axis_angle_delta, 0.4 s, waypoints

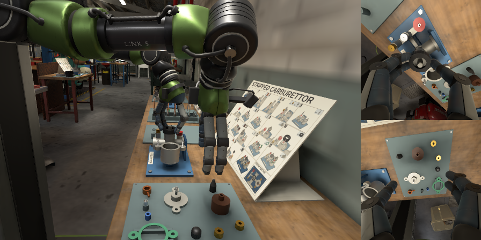R 481 -248 147, 0 0 -100, 0 -100 0, 99, tips 0 -59 145, 12 57 147, -12 57 147. L 411 15 109, -1 0 -100, 76 -65 -1, 38, tips 0 27 145, 12 -28 146, -12 -28 146. Base. Camera 388 -641 331, 8 96 -28, 100 -7 6

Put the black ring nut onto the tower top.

right position: 0.0 0.0 0.0; rotation: -0.89 0.45 0.01 0.1; gripper: 9.9; thumb: 0.0 0.0 0.0; index: 0.0 0.0 -0.1; middle: 0.0 0.0 -0.1
left position: -0.1 0.1 -0.3; rotation: 0.00 -0.04 -1.00 5.3; gripper: 2.3; thumb: 0.0 -1.3 -0.4; index: 0.0 1.2 -0.3; middle: 0.0 1.0 -0.3
base: 0.0 0.0 0.0
